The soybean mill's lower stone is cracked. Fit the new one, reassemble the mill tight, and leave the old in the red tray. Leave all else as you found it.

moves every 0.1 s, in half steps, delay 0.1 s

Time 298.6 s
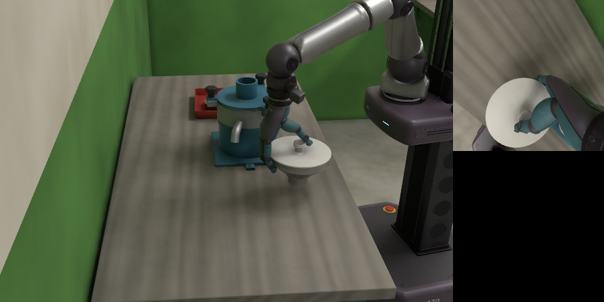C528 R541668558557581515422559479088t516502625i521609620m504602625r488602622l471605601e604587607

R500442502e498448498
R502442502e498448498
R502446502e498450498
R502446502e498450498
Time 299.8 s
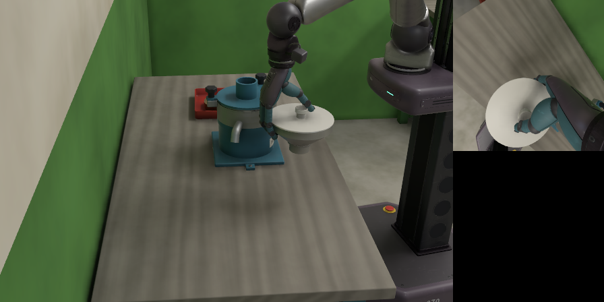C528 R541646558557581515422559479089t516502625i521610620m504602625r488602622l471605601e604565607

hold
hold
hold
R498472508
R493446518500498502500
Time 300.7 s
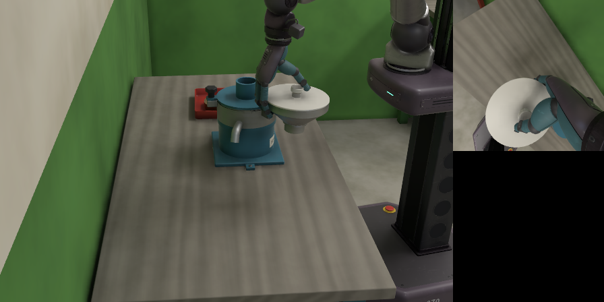C528 R537633565555582515421557477089t516502625i521610620m504602625r488602622l471605601e605560611

R455428606498494508500
R453434610496494508500
R453442614496494508500
R451448616496494508500
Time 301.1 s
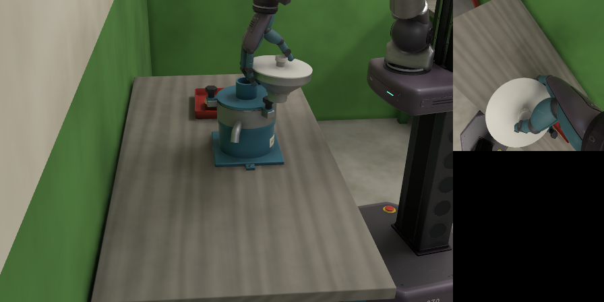C528 R529621583550585515419552474089t516502625i521610620m504602625r488602622l471605601e605554621

R451458618498496508500
R449468618498496508500e485490533
R453484610498496506500
R460502596498496506500
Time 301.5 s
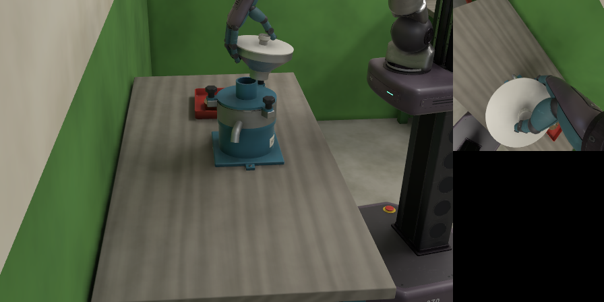C528 R519615603545588515417548471089t516502625i521610620m504602625r488602622l471605601e603551629

R473522565
R486532537
R495526514i500491503m501480500r500498501
R500512506
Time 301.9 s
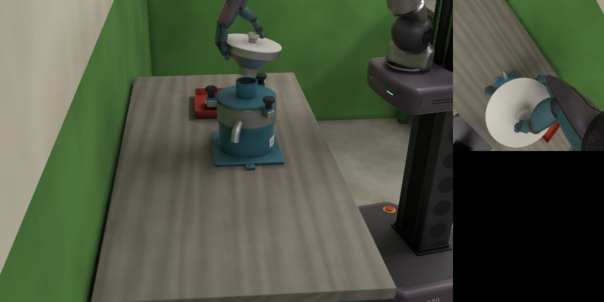C528 R514619613543589515417546469089t516502625i521610620m504602625r488602622l471605601e600551632

R502502504r500496501
Rr500495501
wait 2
R498498500
R494498498498500498500
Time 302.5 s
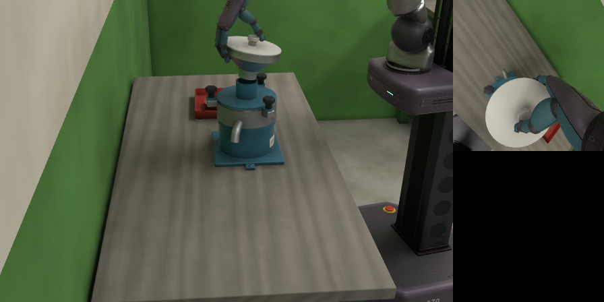C528 R514620614543589515417546469089t516502625i521610620m504602625r487601622l471605601e600551632

R492500498
R494502500
R498502500500500498500
R500504500
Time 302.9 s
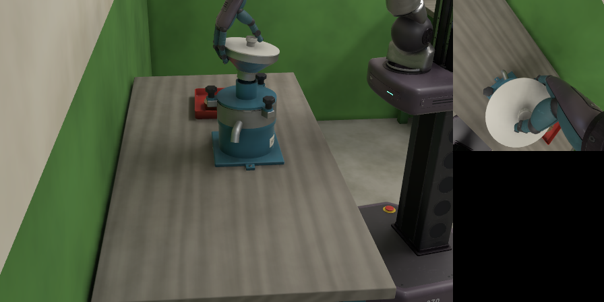C528 R513620613544588515417547469089t516502625i521610620m504602625r487601622l471605601e598552632

R502506502
R506506504
R508504506t499532498i499492502m501479500
R508502504
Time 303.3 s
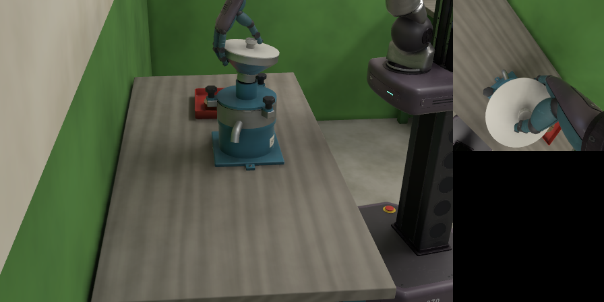C528 R513622613545588515418547469089t516502625i521610620m504602625r487601622l471605601e598552631

R504502504
R500504502500500496500
R494506500502500492500
R492508498504500490500
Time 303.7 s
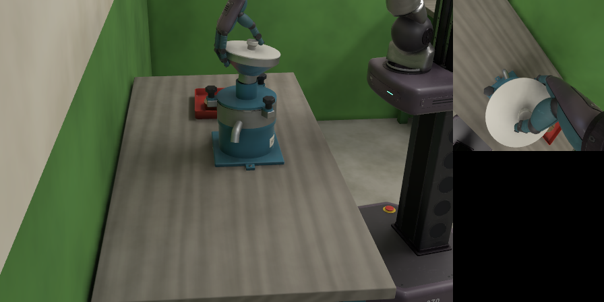C528 R513623613545588515418547469088t516502625i521609620m504602625r487601622l471605601e598552631

R492510498503500488500
R492508498504500490500
R492508500504500490500
R492510498504500490500
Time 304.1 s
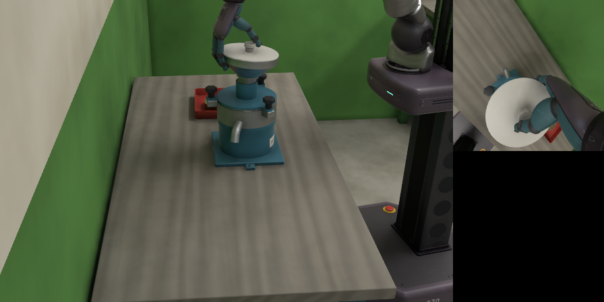C528 R512625613551585517421553470088t516502625i521609620m504602625r487601622l471605601e593555630

R492510500502500490500
R494512500502500492500
R496510500502500494500
R498510500502500494500
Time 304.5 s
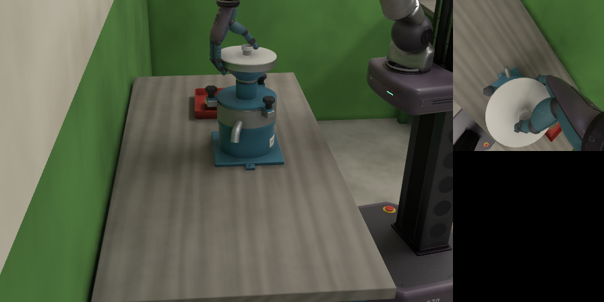C528 R510627612555581518424558471088t516502625i521609620m504602625r487601622l471605601e589559628

hold
hold
hold
hold
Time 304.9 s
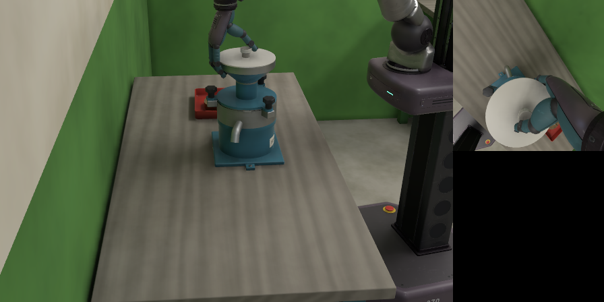C528 R510628612557580519426560471088t516502625i521609620m504602625r487601622l471605601e587561628

hold
Rt499516500i499496501m501489500r501498500
Rt500501500i500500501m500500501r500500501
R500496502t500498500i500502498m500502500r500502500l500502499
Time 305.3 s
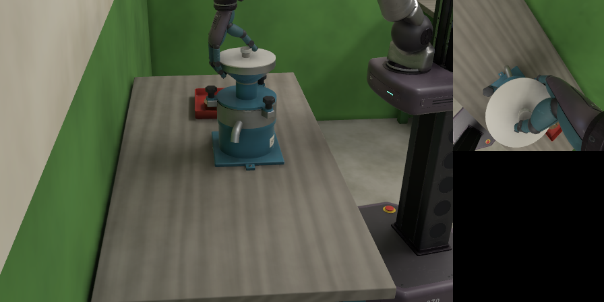C528 R510628612557580519426560471089t516502625i521609620m504602625r487601622l471605601e587561628

Rt500497500i500504497m500504500r500504500l500505497
Rt500490499i500513491m500513494r500509496l500510493
R498494502t500478492i500516490m500518489r500521488l500511491
R490484500t500477490i500512492r500516490
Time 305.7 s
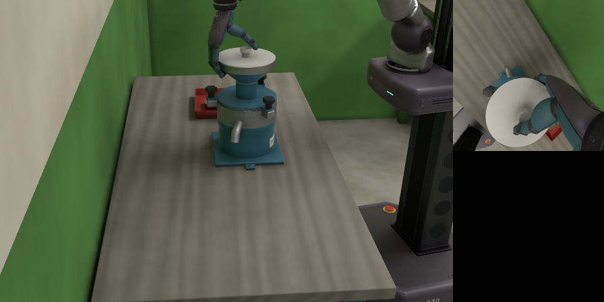C528 R510628612557580519426560471096t516496625i521616616m504608624r487607621l471611598e587561628

R482472497t499484491i500505497m500507495
R476462495t497493495i500499502
R476456493500500502500t499498498i500495505
R488446499498500504500i500494505
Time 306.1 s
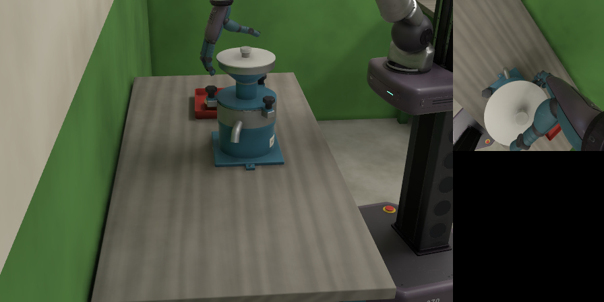C528 R507624611557580519425560472096t515473615i521627609m503622615r487623611l471618591e584563628

R508432504498500508500
R541418514497500514500
R567408523495500518500
R590408532493500522500
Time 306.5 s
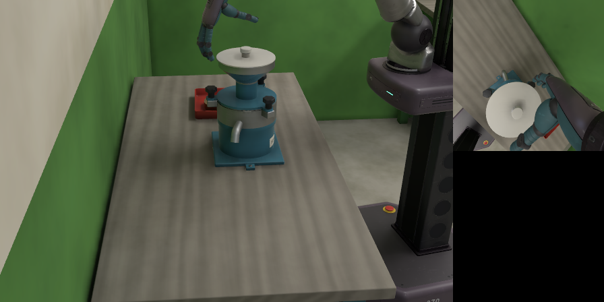C528 R507613611554582518423557471096t515473614i521621614m503622615r487623611l471618591e586560630

R600412535493500524500e640418544
R602426535495500522500
R596442536495500520500
R579468528497500514500
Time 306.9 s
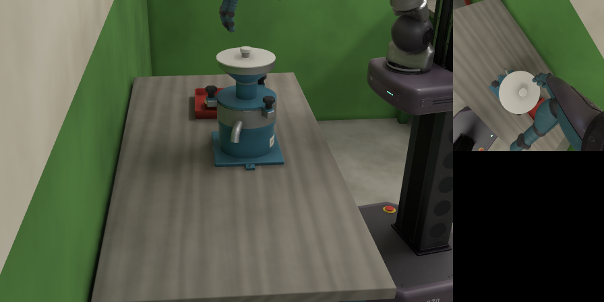C528 R522599616542590515416544469096t515473614i521621614m503622615r487623611l471618591e610545638

R559490521498500510500
R535502512
R516504507
hold
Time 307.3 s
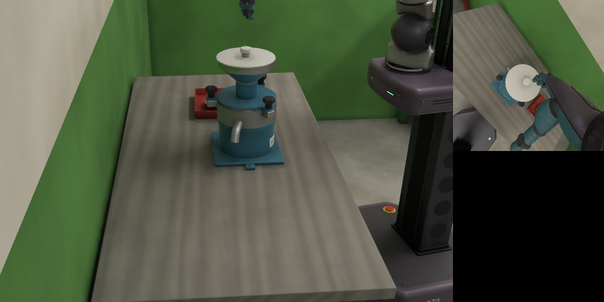C528 R533595620535593513413538469096t515473614i521621614m503622615r487623611l471618591e624540647

hold
hold
hold
hold
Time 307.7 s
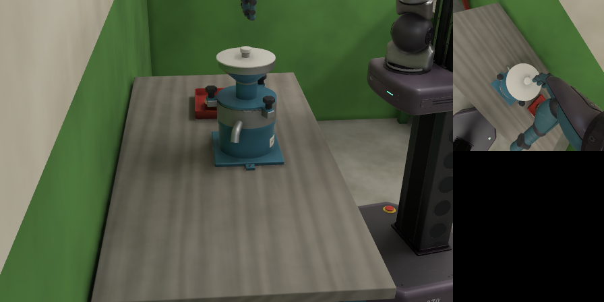C528 R534596621535593513413538469096t515473614i521621614m503622615r487623611l471618591e624540648

hold
hold
hold
hold
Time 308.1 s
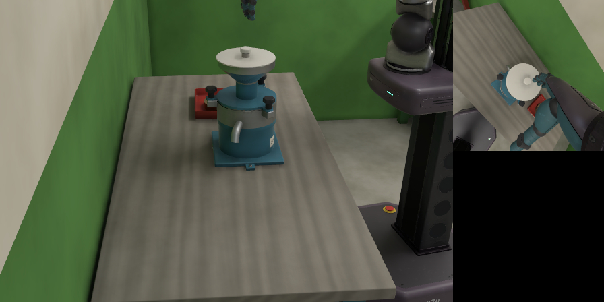C528 R534596621535593513413538469096t515473614i521621614m503622615r487623611l471618591e624540648

hold
hold
hold
hold
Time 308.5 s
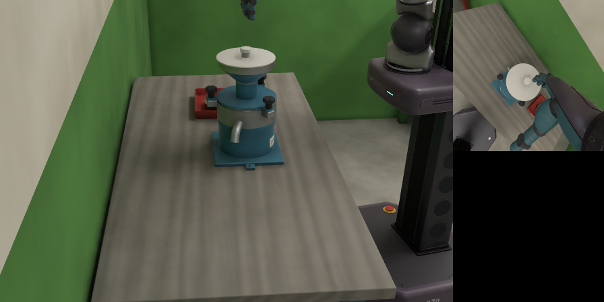C528 R534596621535593513413538469096t515473614i521621614m503622615r487623611l471618591e624540648

done
